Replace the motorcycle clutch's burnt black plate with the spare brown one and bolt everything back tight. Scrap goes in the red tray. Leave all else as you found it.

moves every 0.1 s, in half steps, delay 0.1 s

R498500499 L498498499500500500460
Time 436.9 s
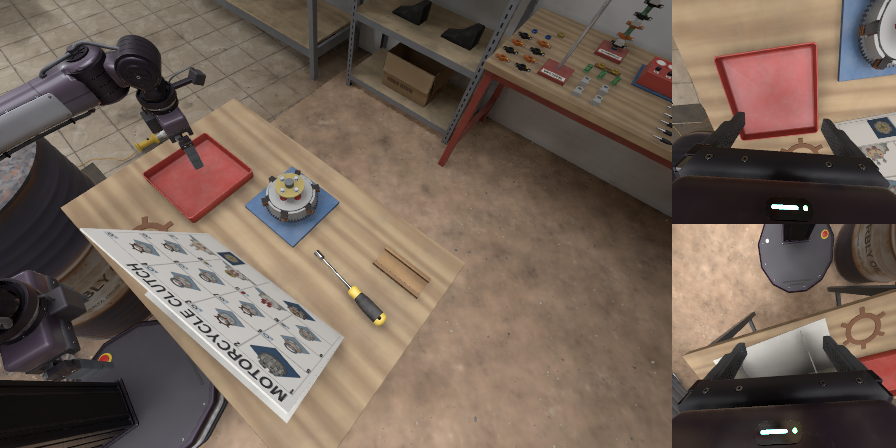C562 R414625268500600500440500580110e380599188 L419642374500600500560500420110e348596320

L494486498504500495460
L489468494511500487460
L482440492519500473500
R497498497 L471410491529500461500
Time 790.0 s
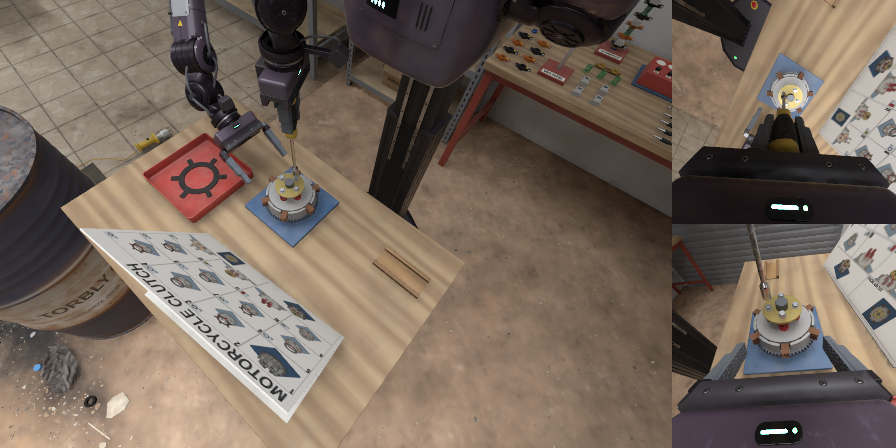C562 R464653370564554445435500424109e428554459 L483608361499600501493500400029e536499321

L504498487500388500500e498524474
L504498487500388500500e498528472
L503498484500388500500e498530472
L503498484500388500500e498528474
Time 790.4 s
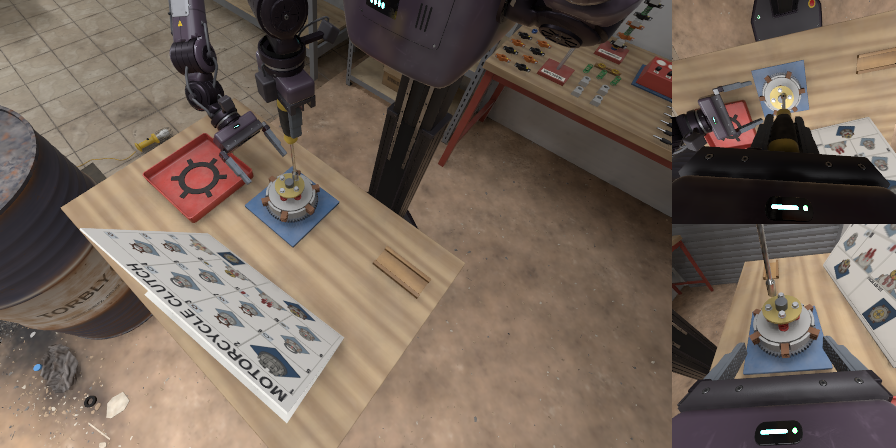C562 R464653370564554445435500424109e429555459 L483608358499600500571501430029e537504315

L503498484500388500500e497528476
L502500486500388500500e497530478
L501500490500388500500e496530480
L502500494500388500500e495530484
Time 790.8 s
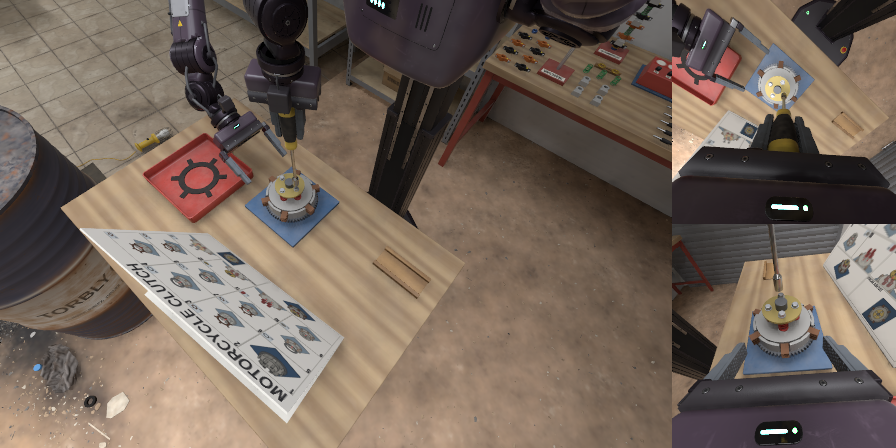C562 R464653370564554445435500424109e428554459 L483608355499600500600501508029e536511310

L503506497500388500500
L503512499500396500500
L502510501500436500500
L503508499
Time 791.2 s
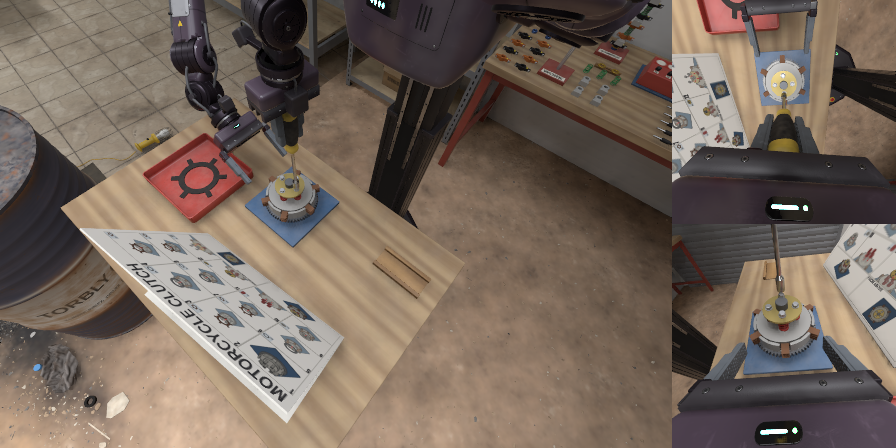C562 R464653370564554445435500424109e429555459 L483610354500600500565500576029e535517307

L504504501500506500500
L504502501500520500500e498492506
L504506501500526500500
L504508501500524500500
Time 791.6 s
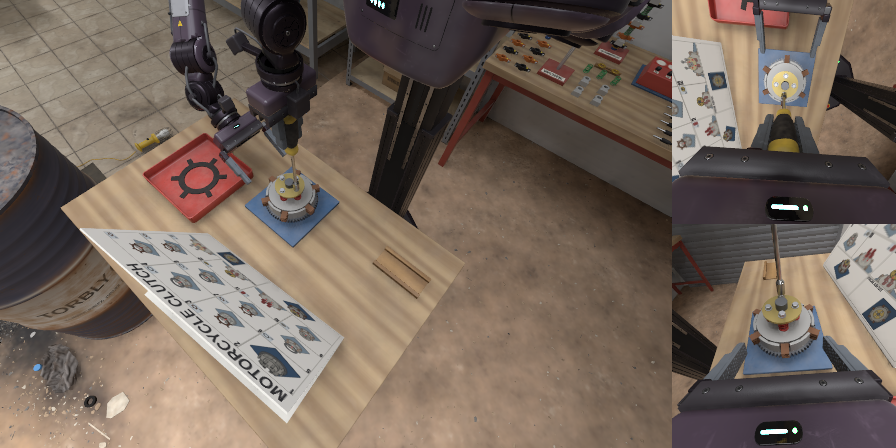C562 R464653370564554445435500424109e428554459 L483611354500600500570500572029e535516308

L504508501500516500500
hold
hold
hold
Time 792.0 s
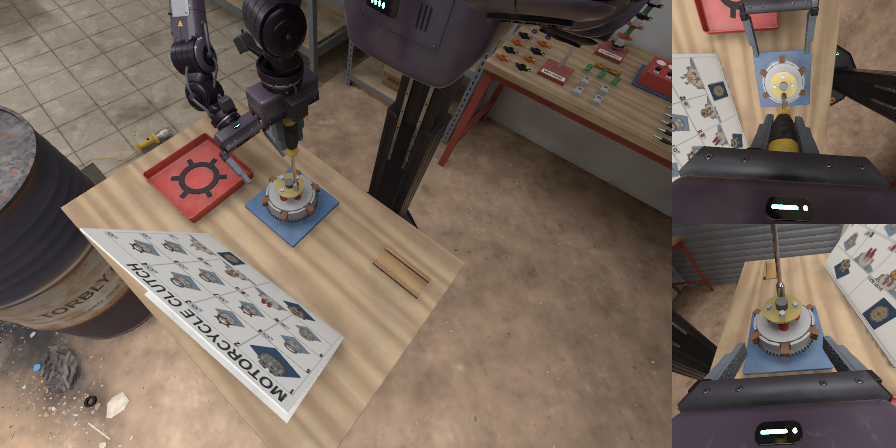C562 R464653370564554445435500424109e428555459 L483612354500600500576500565029e535517308

L506496500499544502500
L508496501499590502500e504472514
L506498502498606499500
L506498502498608499500
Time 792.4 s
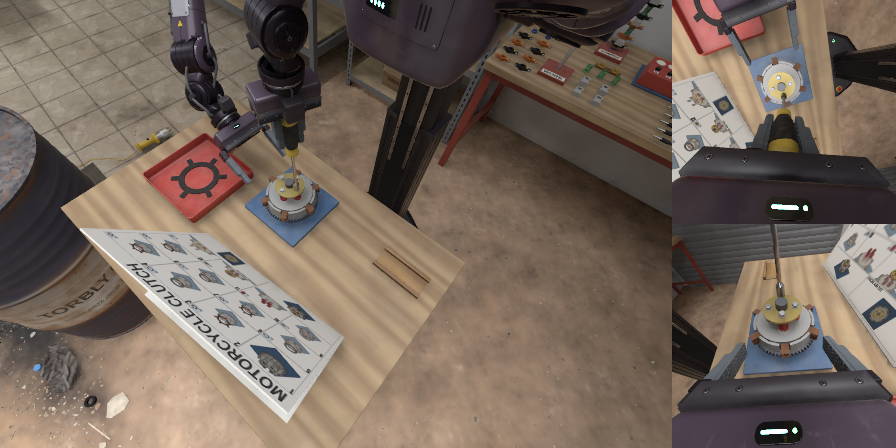C562 R464653370564554445435500424109e428554459 L483612354499600501593501537029e536514308

L504498499498608499500
L504498499498608499500e504468520
L506498500497606501500
L506498500499606502500
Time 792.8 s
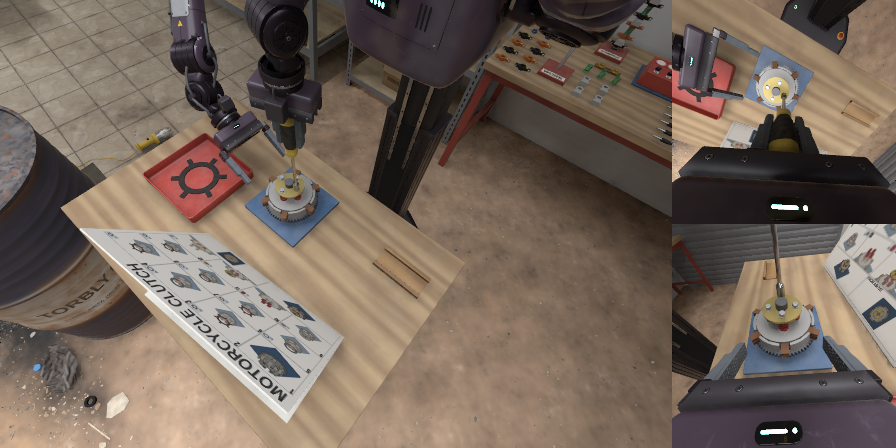C562 R464653370564554445435500424109e428555459 L483612354500600500585500448029e536506313

L505498497500608500500e503472524
L503498497500608500500
L503498499497608501500
L503498499497608501500e501472530
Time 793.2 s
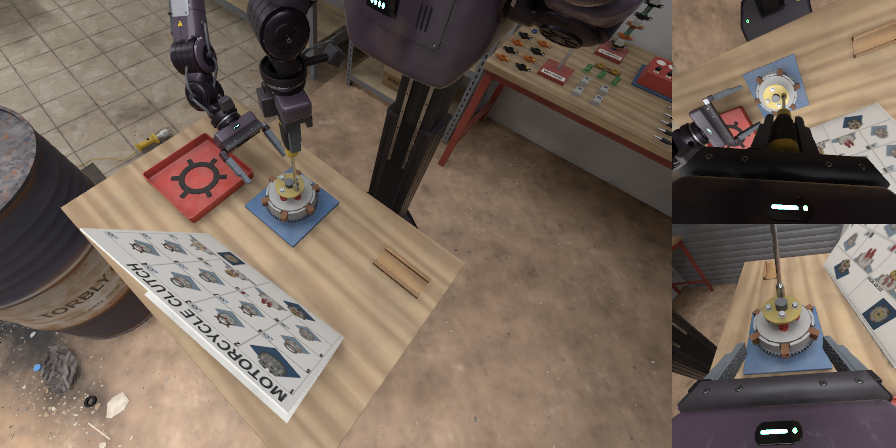C562 R464653370564554445435500424109e428555459 L484612354500600501520501402029e537500318

L503498499499606502500
L503498499499606502500
L503498499500608500500e501476536
L503498499500608500500
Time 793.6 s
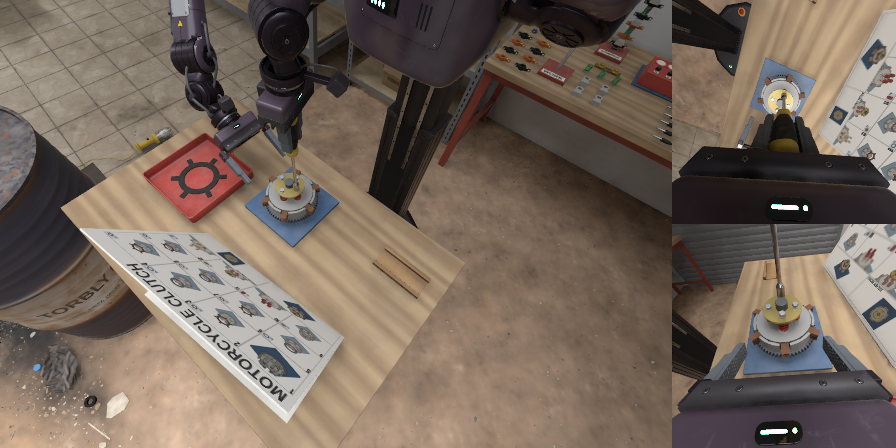C562 R464653370564554445435500424109e428554459 L484612354499600500451500413029e538496323

L502498501500606500500
L502496501498608499500e498488527
L502496501500608500500
L503498499500606500500e496500505
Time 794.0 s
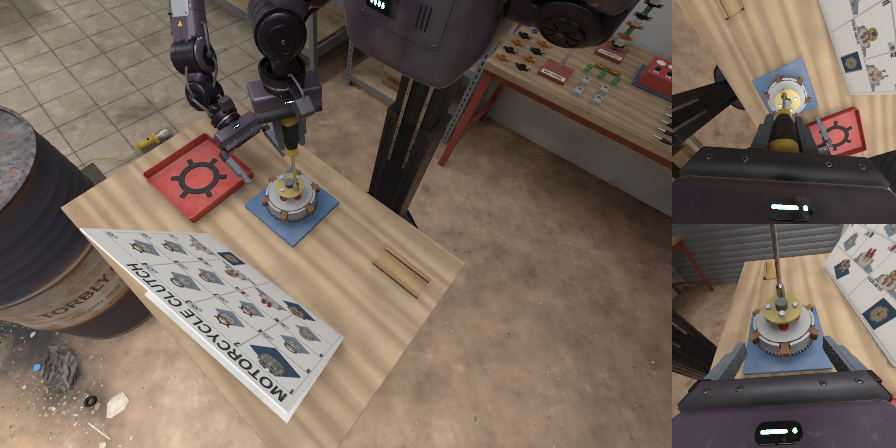C562 R464653370564554445435500424109e429555459 L483612354500600500401500486029e539491331

L502498501500606500500e494506494
L502496501500598500500e494504498
L502490501500554500500
L502482501500500500500
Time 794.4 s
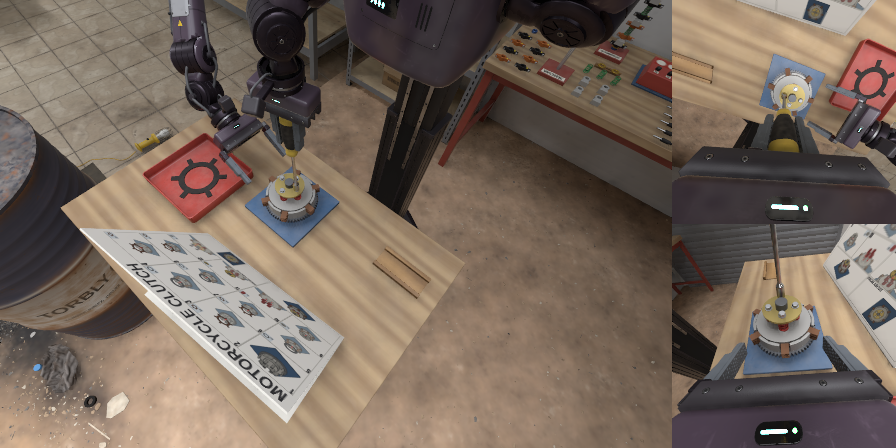C562 R464653370564554445435500424109e428554459 L483612353500600500415500552029e538491331

L504486499500446500500
L506494500500406500500
L504500499500388500500
L504500499500386500500
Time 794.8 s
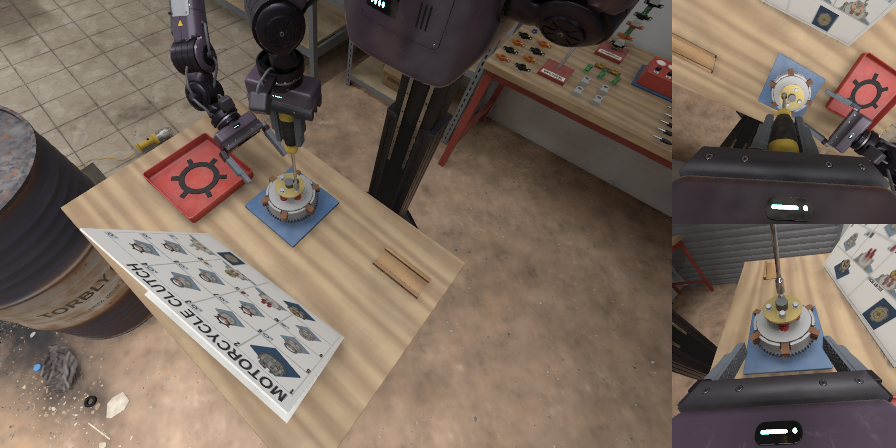C562 R464653370564554445435500424109e428554459 L483610354500600500402500522029e539492327

L506498502502386501500
L506498502500386500500e497526470
L506498502500388500500
L505498504499386502500
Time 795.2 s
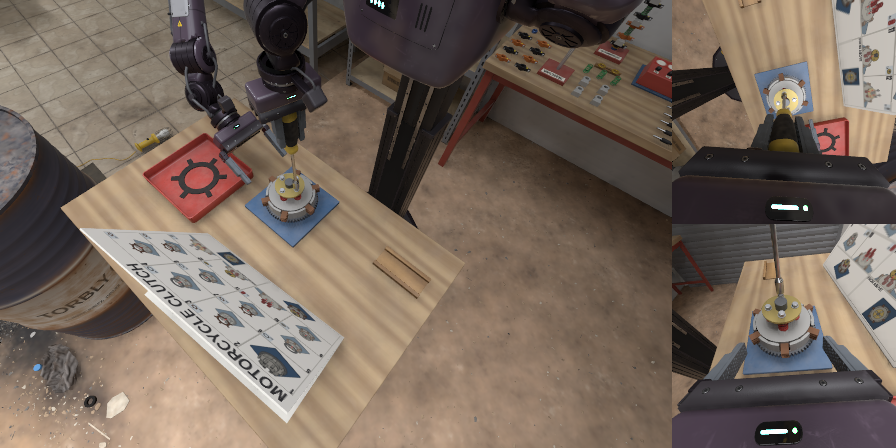C562 R464653370564554445435500424109e428554459 L484610353500600501421501439029e539498319

L505500504500386500500
L504500501500386500500e492528480
L502498501500386500500
L503498503500386500500
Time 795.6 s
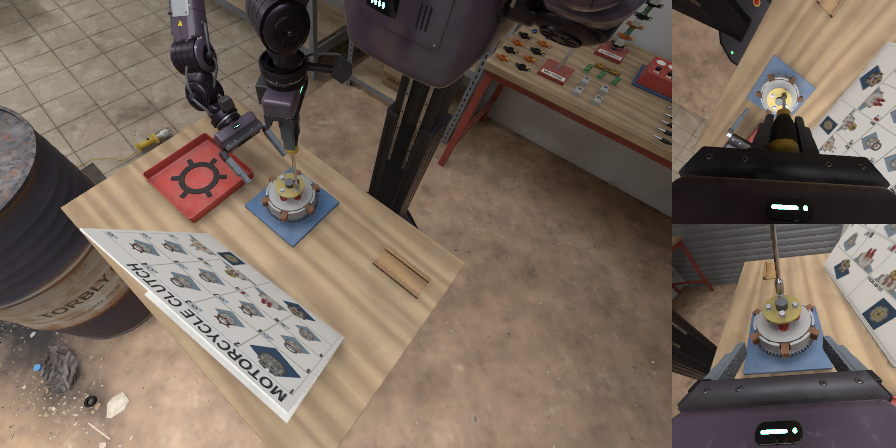C562 R464653370564554445435500424109e428554459 L484610354499600500506500400029e537506312

L503498503500386500500
L501498503500386500500e494520492
L501500503500386500500e495512496
L501500503500386500500
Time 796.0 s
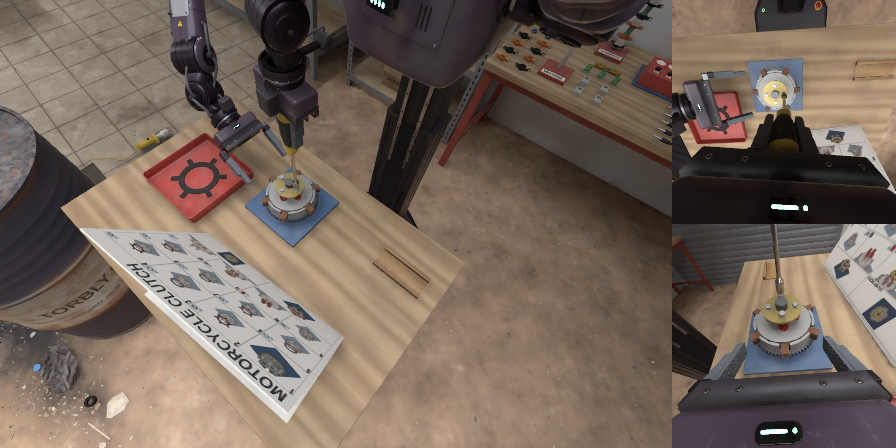C562 R464653370564554445435500424109e429555459 L484610354499600500580500440029e536512309

L502498501500384500500
L502498501500384500500e494522492
L502500501500386500500e497502501
L502498501500386500500e497500503
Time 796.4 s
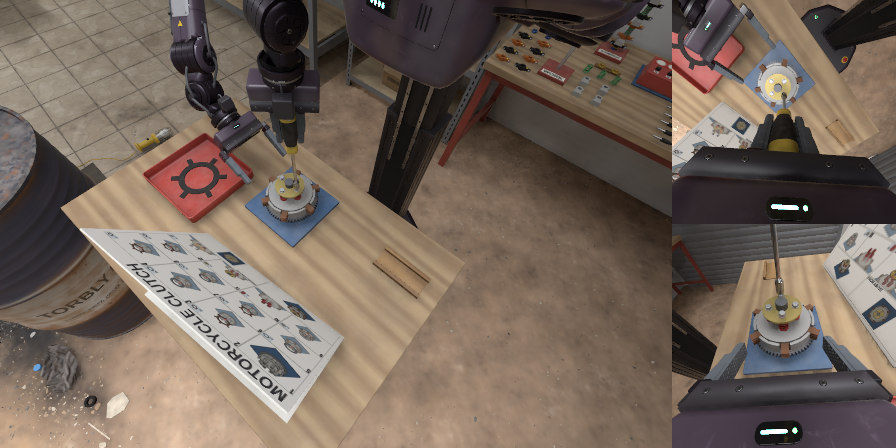C562 R464653370564554445435500424109e429555459 L483610354500600500597500523029e535516308

L502498501500386500500e497498501
L503498499500386500500e497508497
L503498499500386500500e497510497
L503500499502394501500e500502500
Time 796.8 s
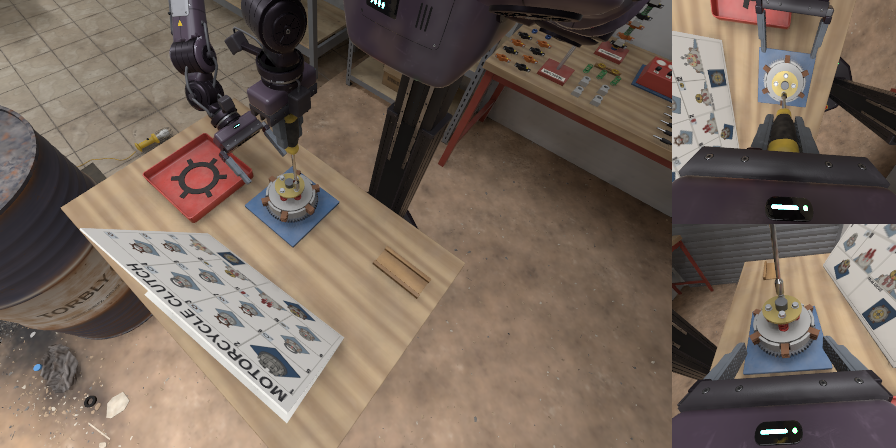C562 R464653370564554445435500424109e428554459 L483610354500600500554500584029e535516307

L503500499500434500500e501492504
L503500499500476500500e500490506
L504502501
L504504501
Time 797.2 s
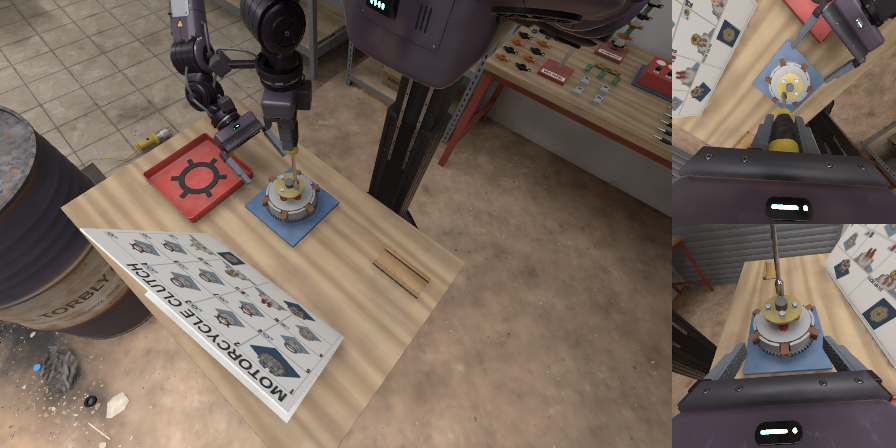C562 R464653370564554445435500424109e429555459 L483611354500600500506500600029e535515308

L504506499
L504506499
hold
hold
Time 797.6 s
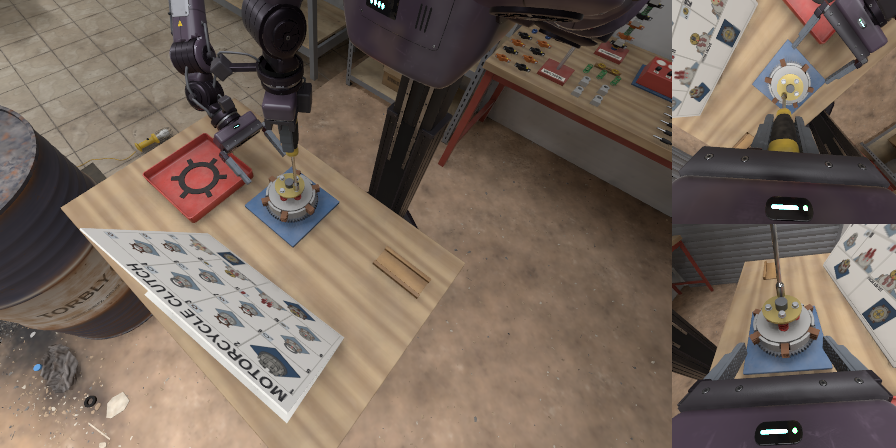C562 R464653370564554445435500424109e429555459 L483612354500600500506500600029e535516308

L504498501
hold
L504498501500506500500
L504498501500544500500
L504498501500586500500e499474516
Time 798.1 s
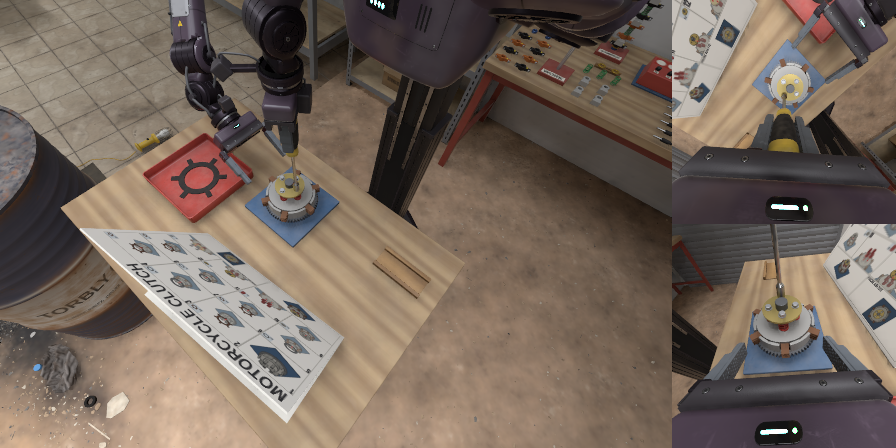C562 R464653370564554445435500424109e429555459 L483612354500600500512500599029e535515308

L506498502500606500500
L505498504498608499500
L505498504498608499500e498472525
L506498502500608500500
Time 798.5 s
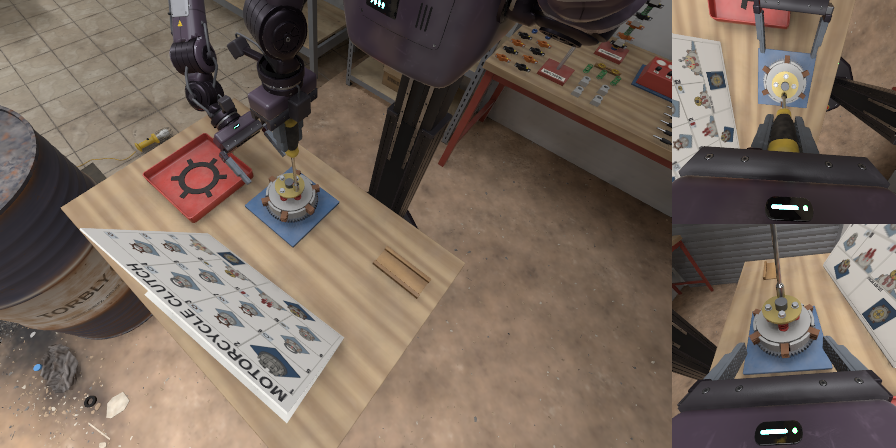C562 R464653370564554445435500424109e428554459 L483612354500600500579501561029e535508312

L506498500500608500500e503470522
L506498500500608500500
L506498500498606499500
L506498500498608499500e504472528
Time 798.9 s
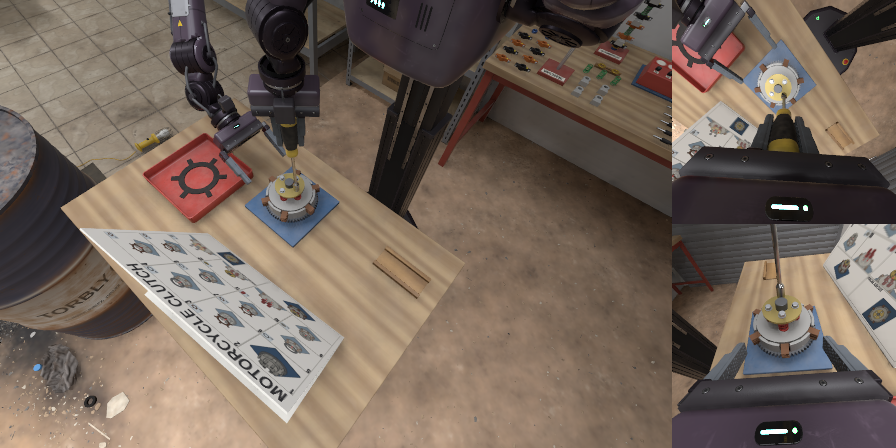C562 R464653370564554445435500424109e428554459 L483612354499600500600501494029e537504315

L507498498500608500500
L507498498500608500500e503472530
L506498500498608499500
L504498499498608499500
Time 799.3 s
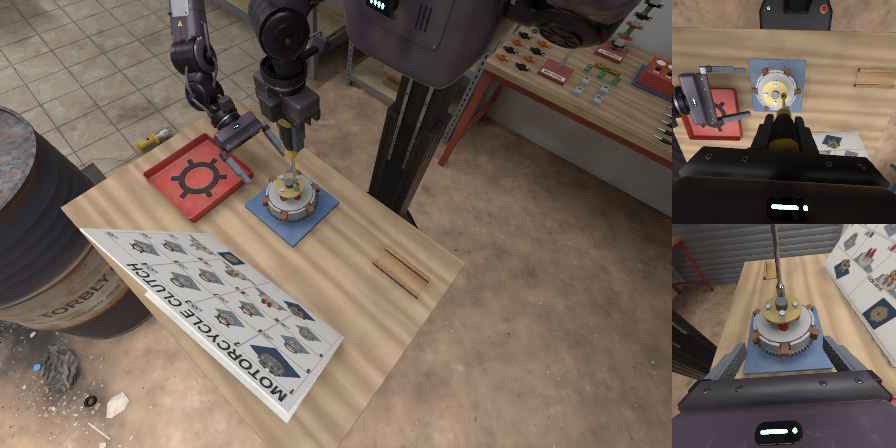C562 R464653370564554445435500424109e428554459 L484612354499600501555501417029e538496323

L505498497500608500500
L505498497500608500500e504478535
L503498497500608500500
L503498499498608499500e497490522
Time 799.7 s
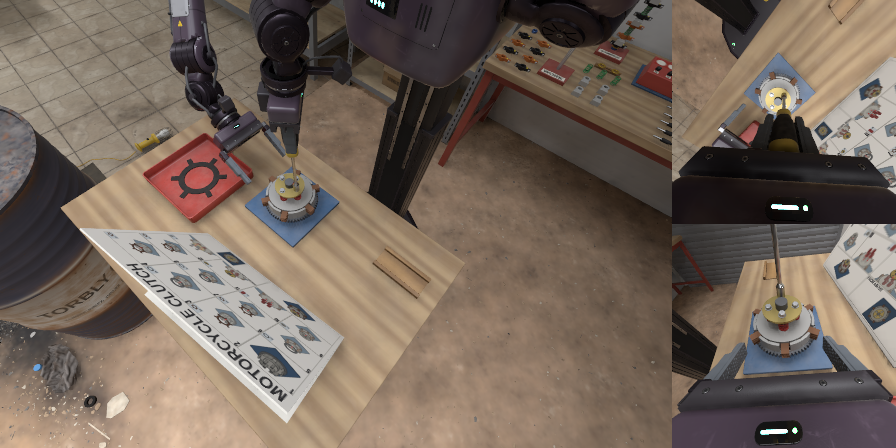C562 R464653370564554445435500424109e429555459 L484613354499600501476501403029e539491330

L503498499498608499500e495500503
L503498499500608500500e497500503
L503498497500606500500e497502501
L503498499500606500500e495506496
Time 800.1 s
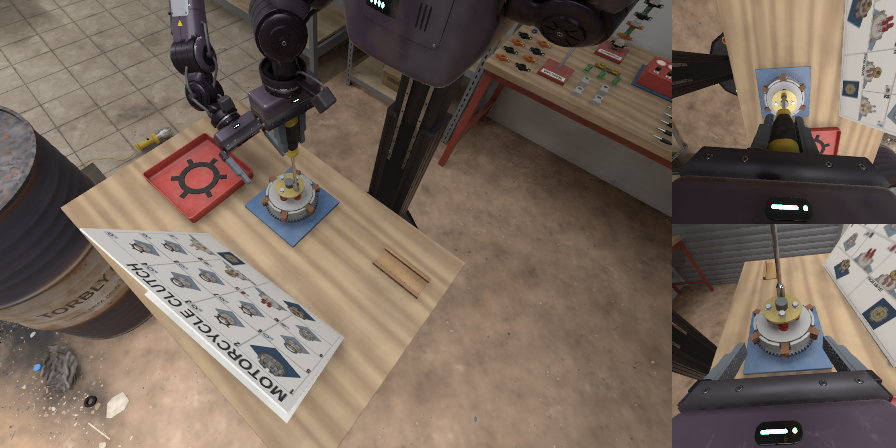C562 R464653370564554445435500424109e428554459 L484613353499600501418500443029e539491331

L502498501500608500500e494506498
L502498501499608497500e493504502
L502498501501608498500e492508498
L502496501501598498500
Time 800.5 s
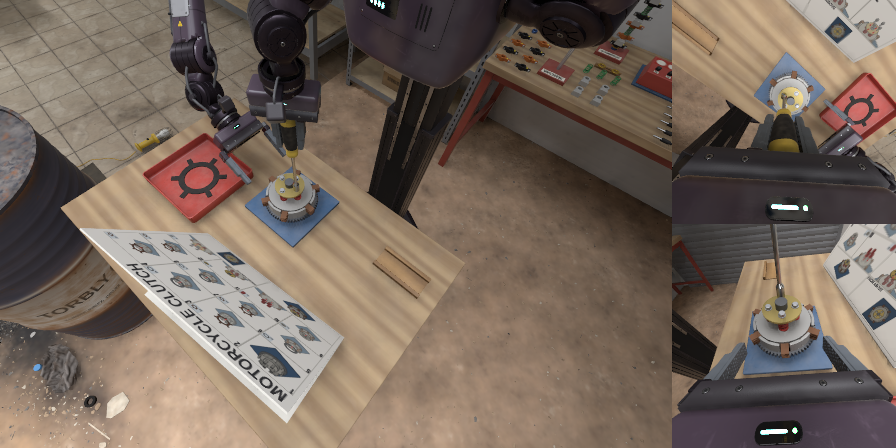C562 R464653370564554445435500424109e429555459 L483613353500600500405500530029e538492330

L504490501501554498500
L506482500500500500500
L506486500500446500500
L504494499500406500500
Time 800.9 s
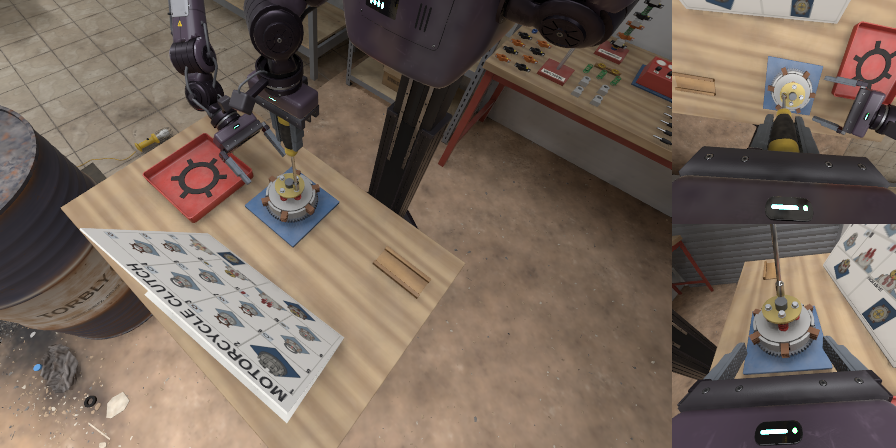C562 R464653370564554445435500424109e429554459 L483610353500600501415500553029e540491330

L504498499500388500500
L504498499500386500500
L506500502500386500500
L505500504500386500500
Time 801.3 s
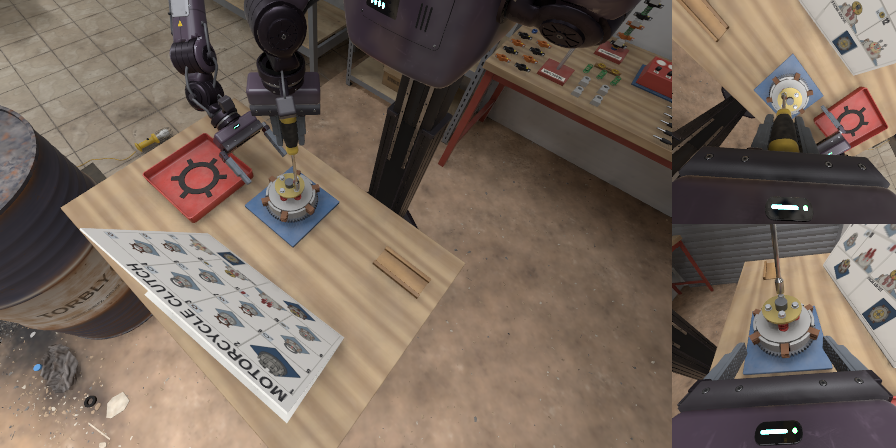C562 R464653370564554445435500424109e428555459 L484610353500600501404500472029e539497321

L505498504500386500500
L506498502500388500500
L506498502500386500500
L503500503499386502500e493528481
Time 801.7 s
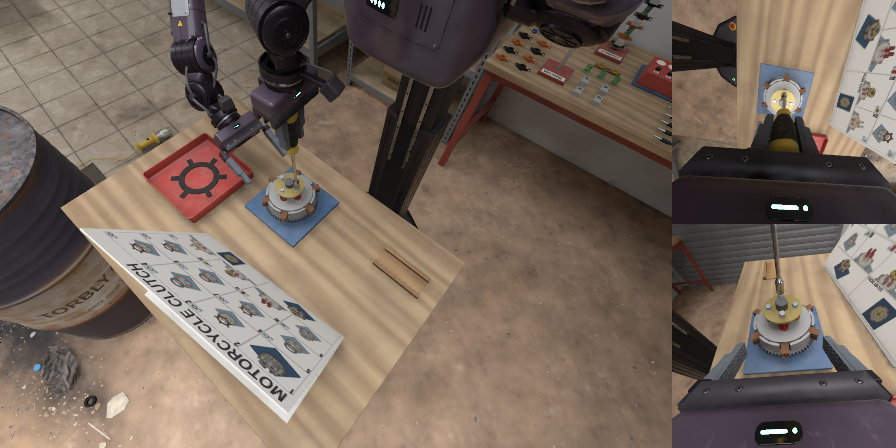C562 R464653370564554445435500424109e429555459 L484610353500600501449501414029e539502315

L503500503500386500500
L503498503500386500500
L503498503500386500500e490528484
L501498503500386500500e493520489
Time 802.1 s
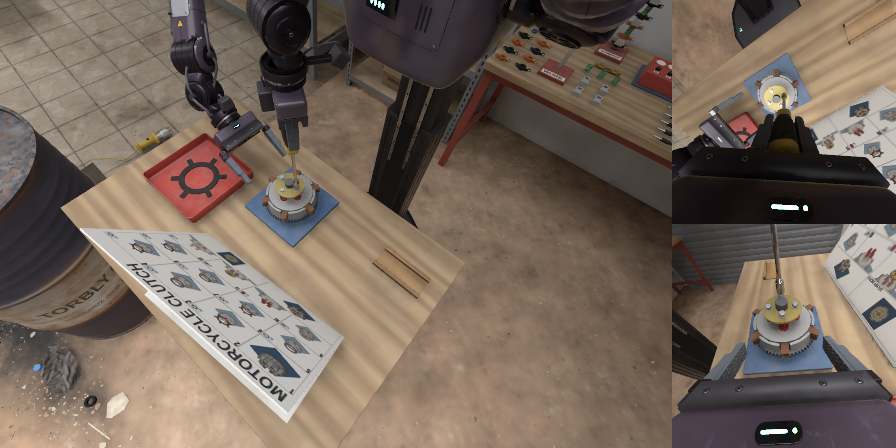C562 R464653370564554445435500424109e429555459 L484610354499600500533501406029e537508311

L501498503500386500500e491518495
L501500503500384500500
L501500503500386500500e492526491
L500498500500386500500
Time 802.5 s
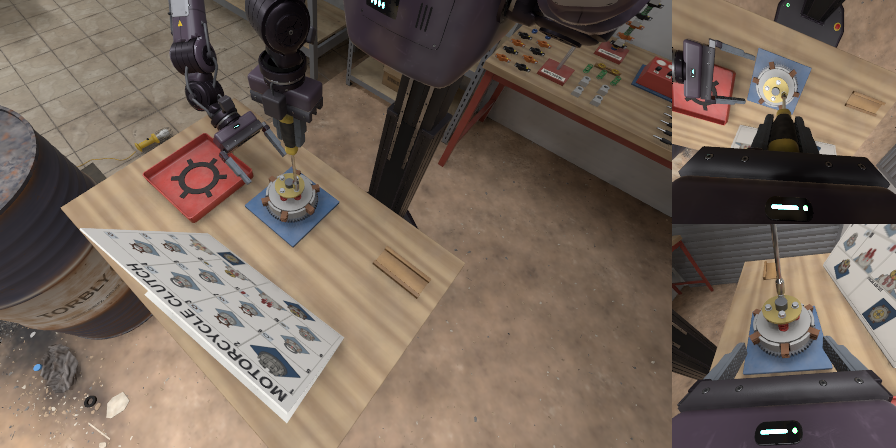C562 R464653370564554445435500424109e429555459 L484611354499600500597501476029e536515308

L500498500500386500500e496506501
L502498501500384500500e494500504
L503498499500386500500e497496503
L503498499502386501500e500500500
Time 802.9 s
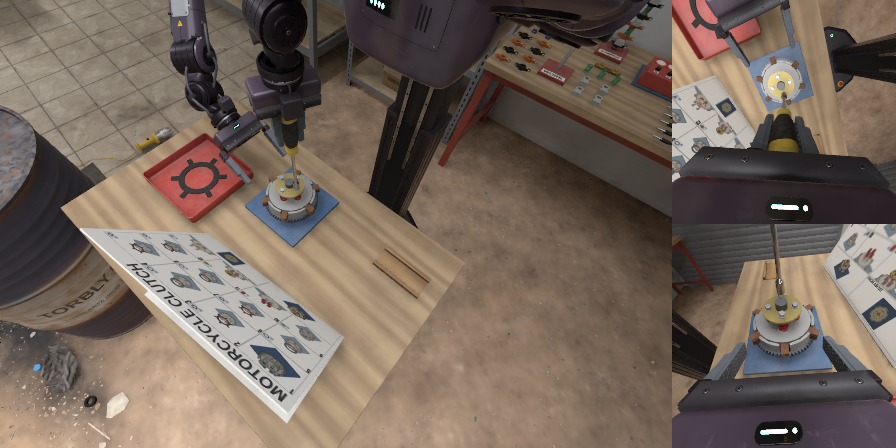C562 R464653370564554445435500424109e428554459 L483611354500600499581500559029e535516308

L503498499500386500500e499498502
L503500499500394500500e497504501
L503502499500434500500
L503504499500476500500
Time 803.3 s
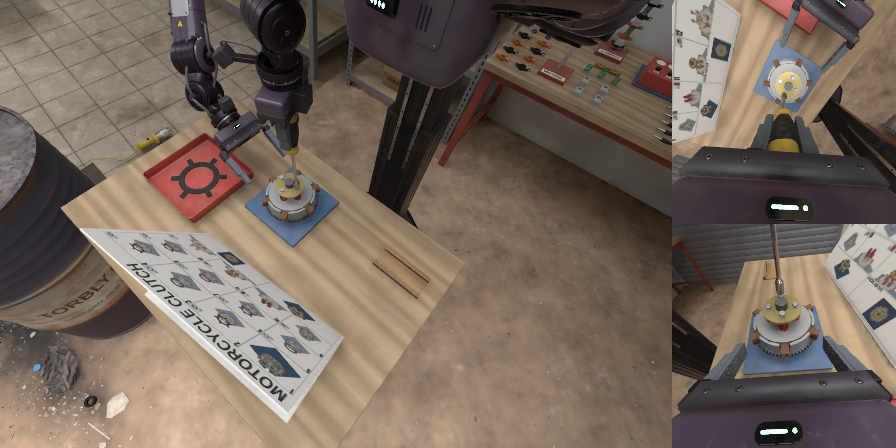C562 R464653370564554445435500424109e429555459 L483611354500600500521500598029e535516308

L502504501
L504508501
hold
hold
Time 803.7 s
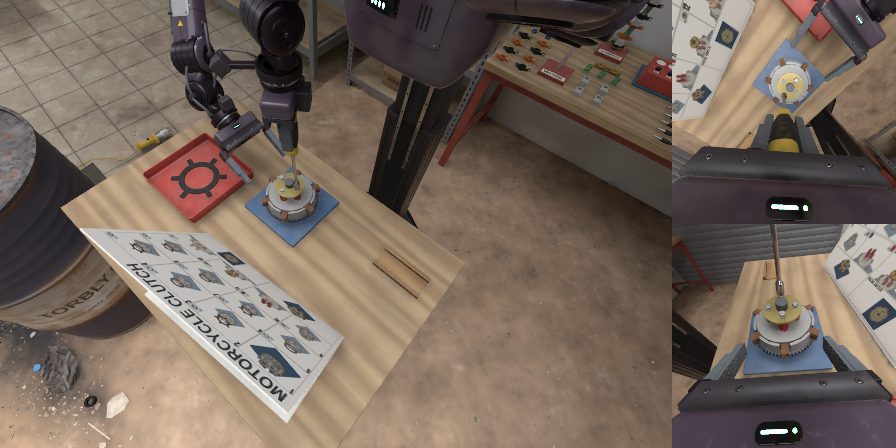C562 R464653370564554445435500424109e429555459 L483611354501600500510500600029e535517308

hold
L502500501502490501500
L502496501501482503500
L502496501499486502500
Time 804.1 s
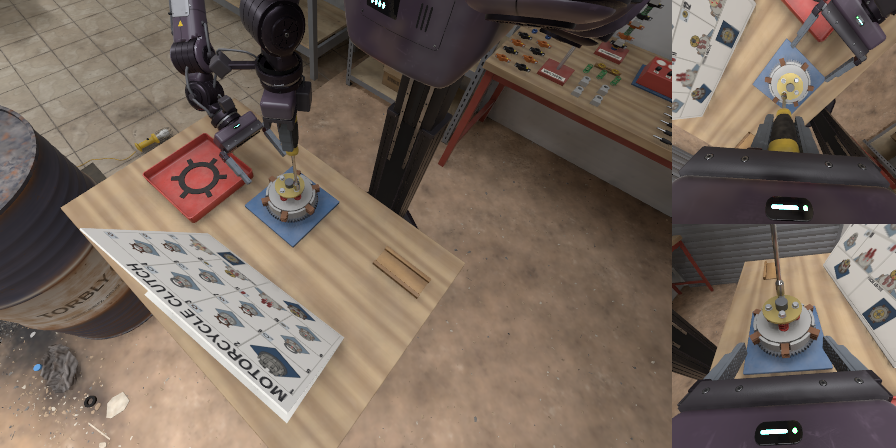C562 R464653370564554445435500424109e428555459 L483611354501600500507500600029e535517307

L504500501500496500500
L504502501500510500500
L504502501500520500500
L504504501500524500500
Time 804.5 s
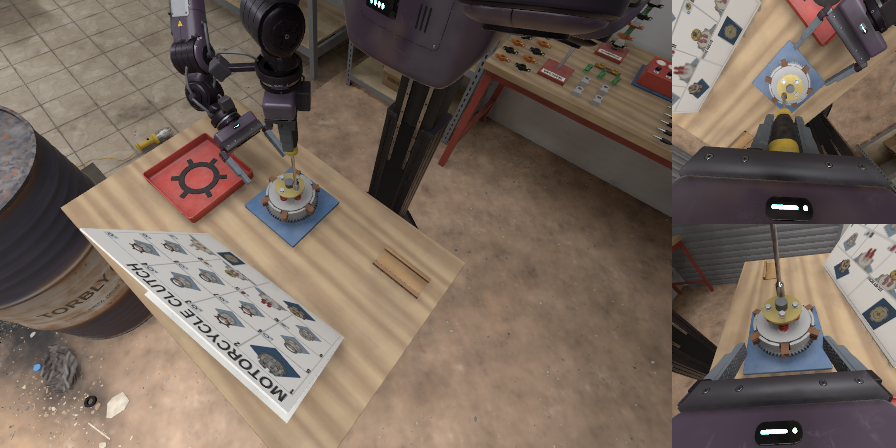C562 R464653370564554445435500424109e429555459 L483612354500600500506500600029e535517307

L502504501500524500500
L502502501500516500500
hold
hold
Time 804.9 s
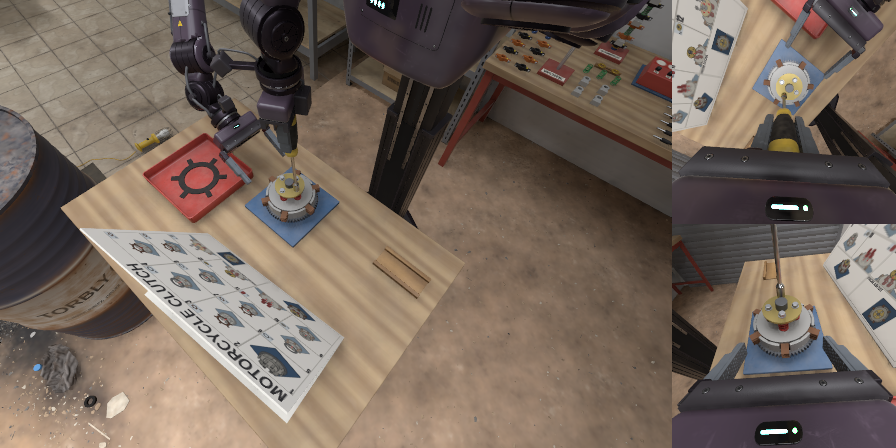C562 R464653370564554445435500424109e429555459 L482612354500600500519500598029e534517308

hold
L504498501499548502500e501482509
L504498501499596502500
L506498502499612502500e503468518
